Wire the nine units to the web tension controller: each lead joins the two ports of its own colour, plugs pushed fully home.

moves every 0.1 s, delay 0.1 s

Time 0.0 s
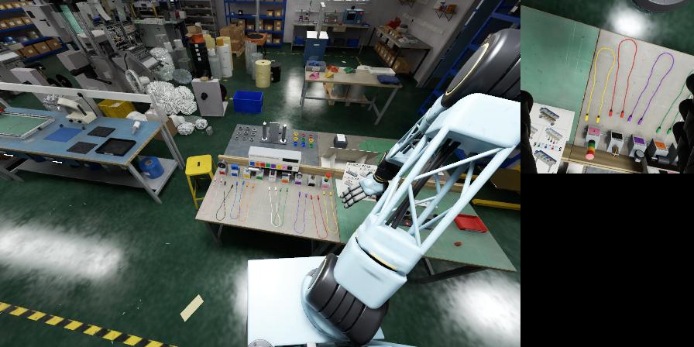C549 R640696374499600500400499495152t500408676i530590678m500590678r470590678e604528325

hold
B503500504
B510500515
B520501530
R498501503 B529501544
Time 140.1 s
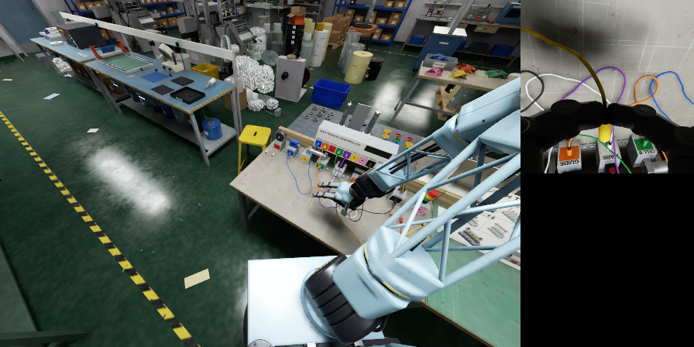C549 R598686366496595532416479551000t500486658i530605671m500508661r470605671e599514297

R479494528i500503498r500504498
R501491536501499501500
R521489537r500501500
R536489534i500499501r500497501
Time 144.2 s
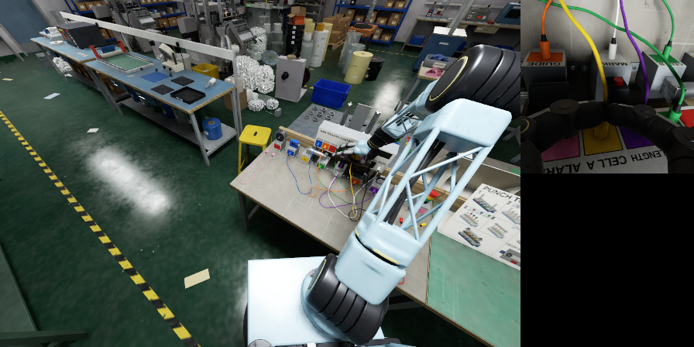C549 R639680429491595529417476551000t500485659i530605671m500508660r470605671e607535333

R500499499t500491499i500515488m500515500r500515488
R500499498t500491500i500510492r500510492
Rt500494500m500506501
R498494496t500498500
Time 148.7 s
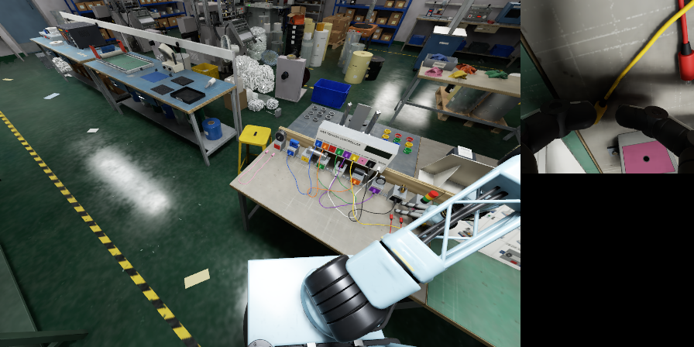C549 R720721351513598517438495578017t500478657i530621661m500518659r470623658e650559311

Rt500501501i500505496m500501501r500503497
R499502500i500503497m500502501
Ri500505495
Ri500502498
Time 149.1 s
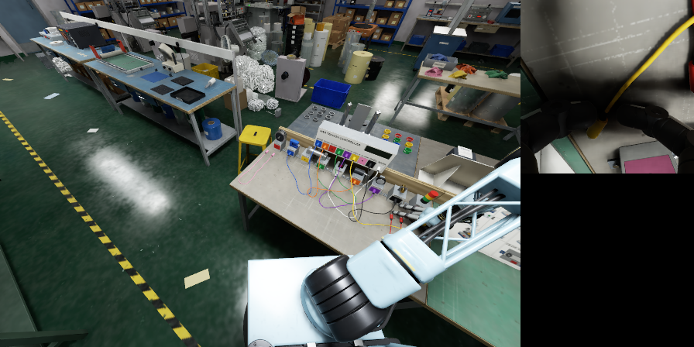C549 R720725351513598517438495578018t500478658i530623659m500519660r470622660e652561311

Rt500502500m500498500r500503497
R500501500t500505500m500495500
Rm500495500
R500501500t500504500m500495500r500503497
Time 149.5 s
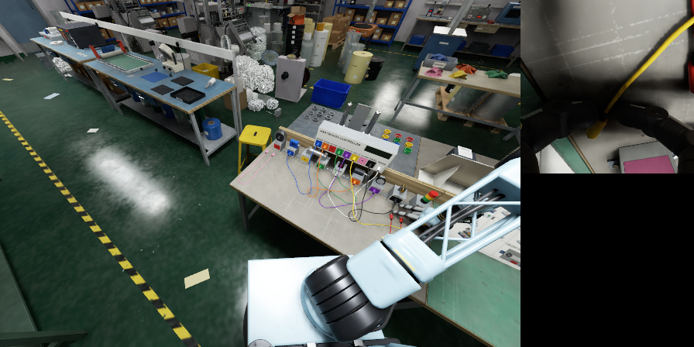C549 R720725351513598517438495578015t500480658i530625657m500518660r470622660e652562311

R500501500t500503500m500495500
Rt500503501m500495500
Rt500503501m500495500
Rt500504501m500495500
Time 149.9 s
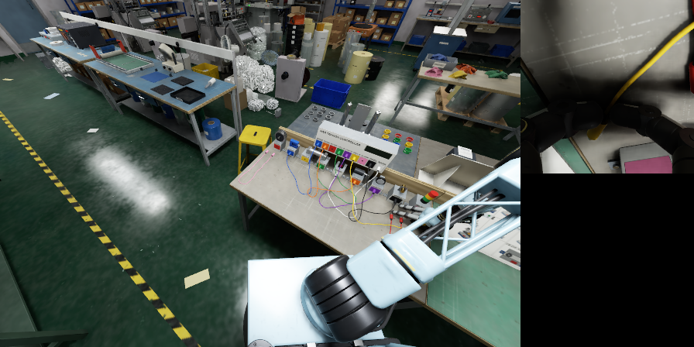C549 R720725351513598517438495578005t500484657i530625657m500512660r470621660e652562311

Rt500499500m500494500
Rm500497499
Rt500502498i500498501m500495497r500503497
Rt500505498i500493506m500493496r500499500
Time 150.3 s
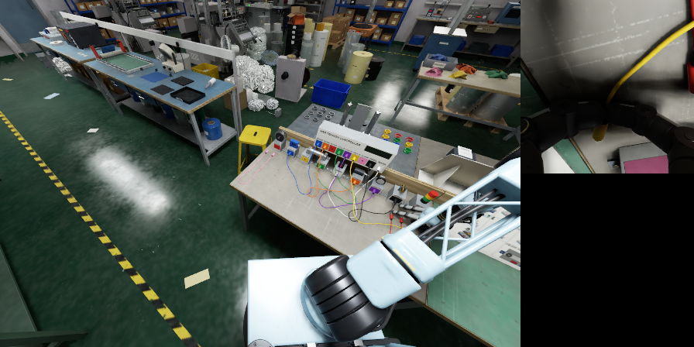C549 R720725351513598517438495578001t500485658i530625657m500508661r470621661e652562311

Ri500493506m500495497r500498502
Ri500493505m500494497r500498502
Ri500492506m500493496r500498501
Rt500505498i500492506r500497502
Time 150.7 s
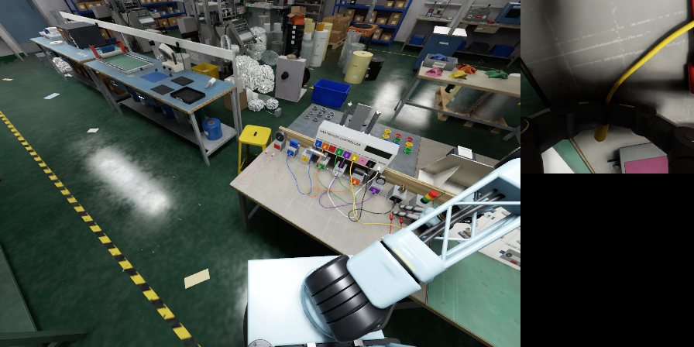C549 R720725351513598517438495578000t500486657i530619662m500508660r470617664e652562311

Ri500492506m500492495r500496503
Rt500506497m500491494r500492505
R498497498i500492506m500490494r500492505
R495490495r500493504
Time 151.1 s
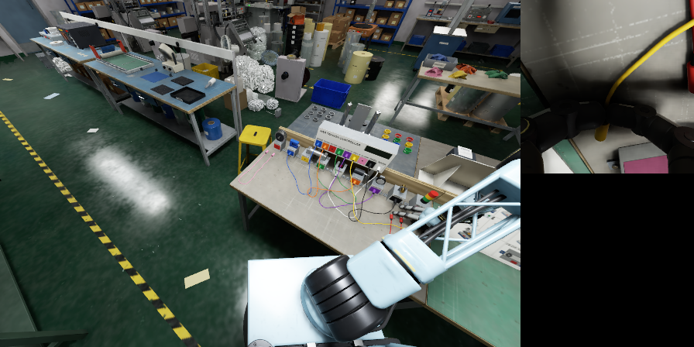C549 R720725351512598518438494578000t500486658i530617663m500508660r470610669e652561310

R491479492t500504499i500492505m500494497r500494503
R487469491500499499500t500503498i500494504m500495497r500497502
R483460491500498500500r500499500
R481455490500497500500t500504498i500495503m500494496r500499500
